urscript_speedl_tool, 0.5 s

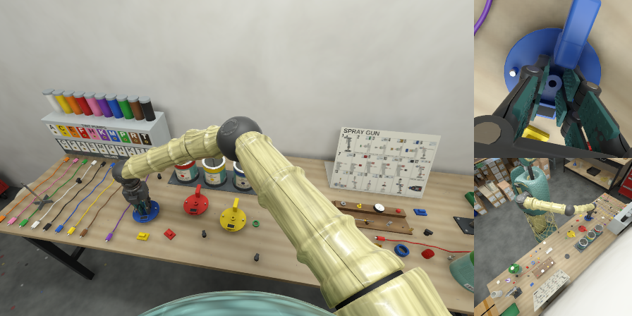R -405 781 511, 0 100 -1, 99 0 16, 18. Base. Camera 817, 0 68 73, 100 0 0

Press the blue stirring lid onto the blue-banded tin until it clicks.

speedl(in_tool([0.004, 0.023, -0.176, 0.00, 0.00, 0.07]), a=5)
rq_move(255)
set_base([0.000, 0.000, 0.000])
